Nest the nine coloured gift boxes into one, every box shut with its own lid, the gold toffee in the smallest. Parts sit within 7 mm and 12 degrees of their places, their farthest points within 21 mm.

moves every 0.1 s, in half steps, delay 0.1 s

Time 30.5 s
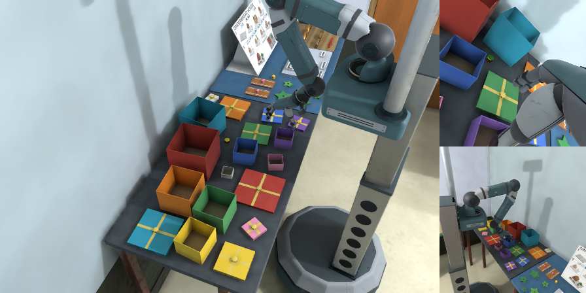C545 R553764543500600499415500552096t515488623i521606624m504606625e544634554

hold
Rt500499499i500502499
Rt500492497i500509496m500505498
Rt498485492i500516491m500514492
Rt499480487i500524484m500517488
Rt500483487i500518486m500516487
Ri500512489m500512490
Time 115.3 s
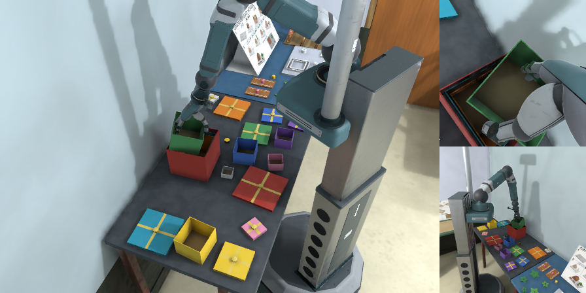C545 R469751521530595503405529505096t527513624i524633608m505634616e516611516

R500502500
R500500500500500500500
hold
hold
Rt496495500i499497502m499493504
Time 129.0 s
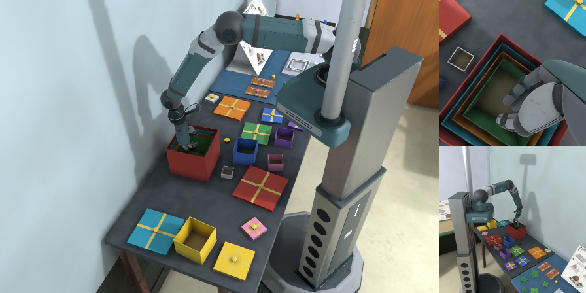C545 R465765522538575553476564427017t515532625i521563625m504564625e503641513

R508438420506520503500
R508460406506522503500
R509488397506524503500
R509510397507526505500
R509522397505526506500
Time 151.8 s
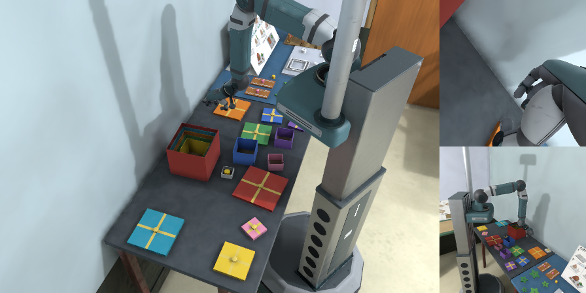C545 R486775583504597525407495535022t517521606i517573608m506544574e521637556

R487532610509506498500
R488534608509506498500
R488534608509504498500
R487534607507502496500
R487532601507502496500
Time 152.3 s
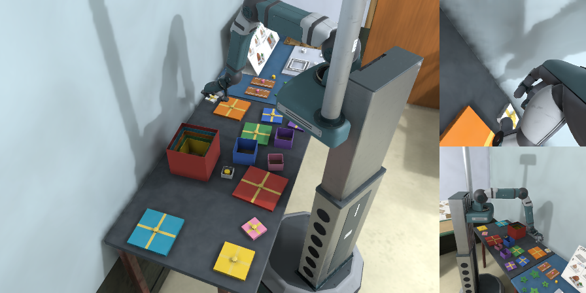C545 R482784612508595532408495540022t517521606i517573608m506544574e527652565

R489528592507502496500
R491522570
R492516551504500499500
R496508528
R498502510503500500500
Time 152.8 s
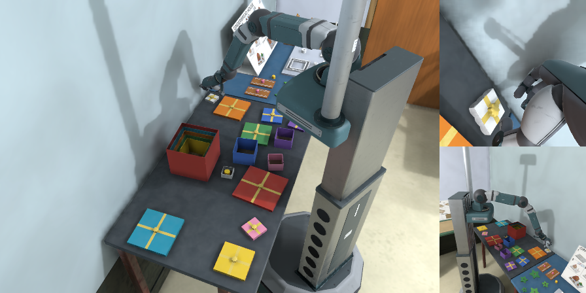C545 R479791633512593536409496541022t517521606i517573608m506544574e532668569

R499500501
hold
Rt500503500i500497500
R500512500t500505500i500495500
R500530500i500495500
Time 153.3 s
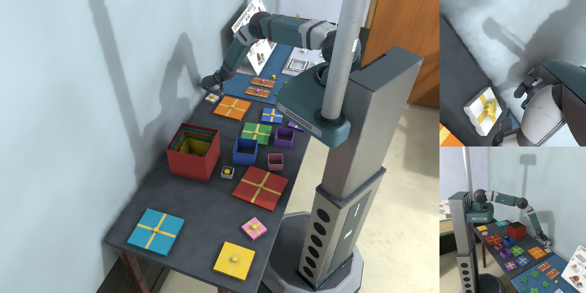C545 R479791635512592537409496541022t517521607i517573608m506544574e532669569

R500542500i501495500
R500544500i501495500
R500530500t501501500i501495500
R500514500t501502500i501495500
Rt501503500i500495500
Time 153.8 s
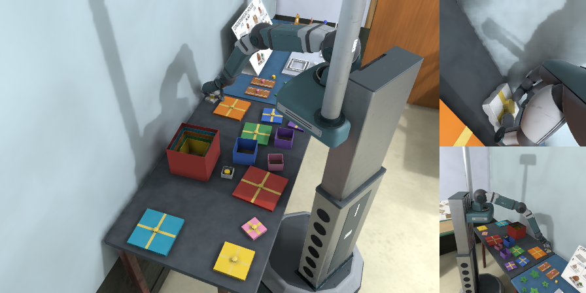C545 R479800635512592537409496541013t517526606i518565608m506544574e534680568

Rt500504500i500495500
Rt501504500i499500500
Rt500501500i500499500
Ri500498499
Rt501502499i501495498m500500497
hold
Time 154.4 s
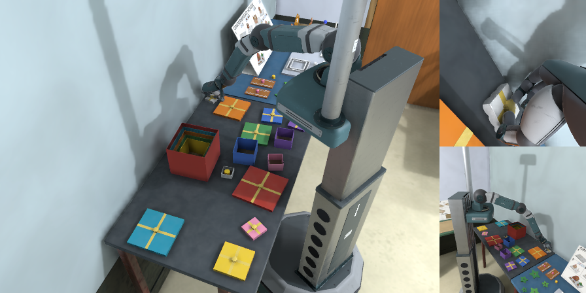C545 R479800635512592537409495541008t517529606i518561608m506544574e534680567

Rt501504499i501495498m500500497
Ri501495498m500500497
R500500500494506503500m500500497
R500496500487516506500
R501496501483522511500t500502499m500500497
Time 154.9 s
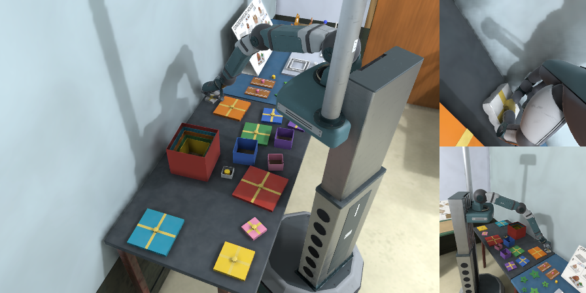C545 R479800635512593534410496544006t518531606i518560608m506544569e534680568

R501498501483524511500t500500499i501496499m500500497
R501498501483524511500i500497499
R503500500483524511500m500501500
R503500500484524512500m500500501
R501500501487524512500m500500502
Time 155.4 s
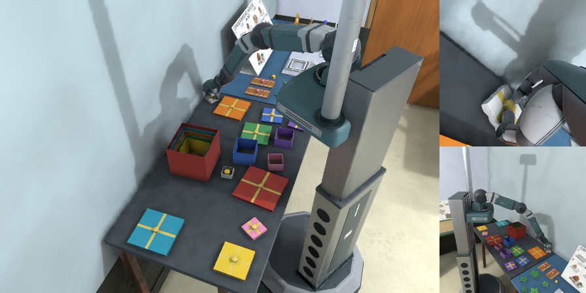C545 R479800634507598516422496562007t518530606i518560608m506544566e535680568

R500500500490516509500
hold
hold
R500498500500500500500
Ri500499500
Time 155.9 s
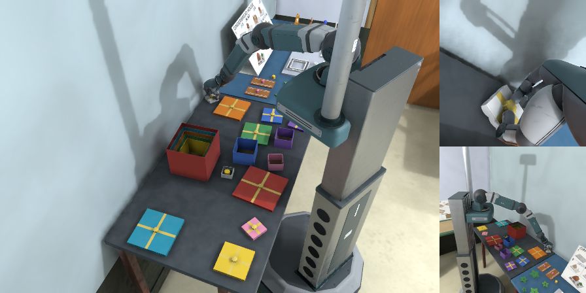C545 R479800634503599510429496570007t518530606i518560608m506544568e535680569

Rt500499500i500501500
Rt500497501i500503500
Rt500495500i500504499
hold
Rt499499500i499504500m500500502
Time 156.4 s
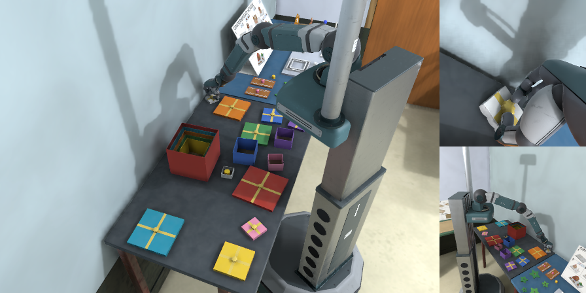C545 R479800634503599509429496570012t518527607i518564608m506544568e535680569

R500500500t499505500i500495500m500500507
R499504499t500505500i500495500
R497508497t500505500
Rt501504500i501495500
Rt500500499i500498499m500500499
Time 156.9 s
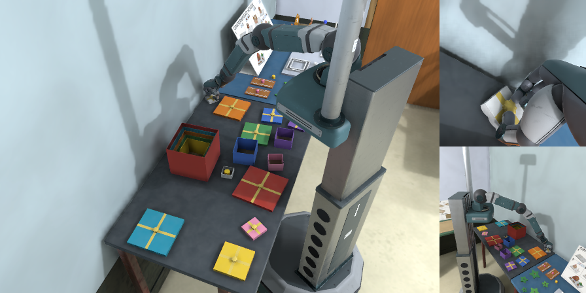C545 R478801634503599509429496570007t517530607i518561608m506544574e535680568

Rt501502498i501496498m500500497
hold
Rt501505498i501496498m500500497
Rm500500497
Rt499503499m500500497
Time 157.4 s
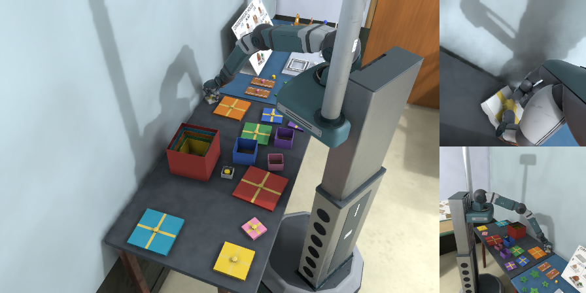C545 R478801633503600509429496570006t518531606i518560608m507544571e535681568

Rm500500497
R501496499m500500497
R502480496
R502462485500498500500m500500497
R504446463500496500500
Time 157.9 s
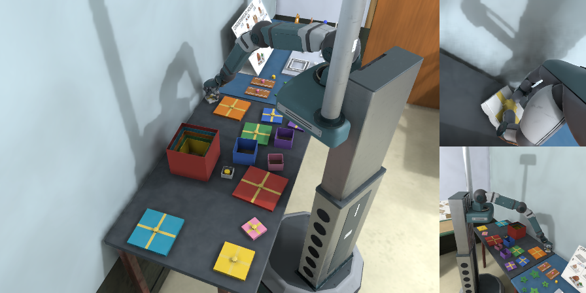C545 R479798633503599509428496570006t518532606i518561608m507544567e534678569

R508442438501492499500m500500497
R511446414501490499500
R513454399500488500500
R515456392499488499500i501495498m500501499
R513456390499486499500
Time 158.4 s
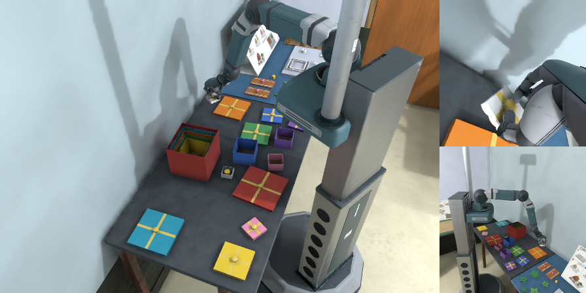C545 R482785613502599511423495564006t518532606i518561608m507544563e529654568

R513456390499486499500
R513458390499486499500
R512458392500484500500
R512458389500482500500
R512458389499482499500
